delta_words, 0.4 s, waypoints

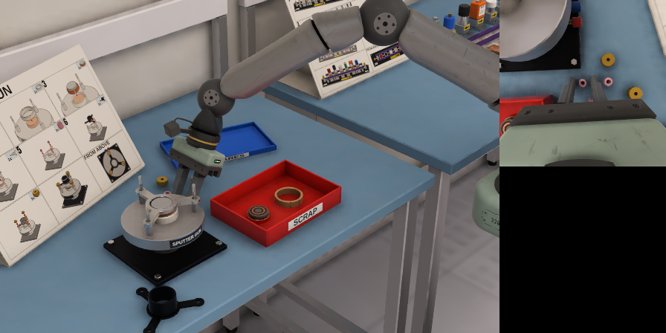R -154 933 1432, -33 88 -33, -71 0 70, 30. Base. Camera 1810, -1 51 86, 100 2 0

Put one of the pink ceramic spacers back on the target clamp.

R right 0 close 30 B500500500
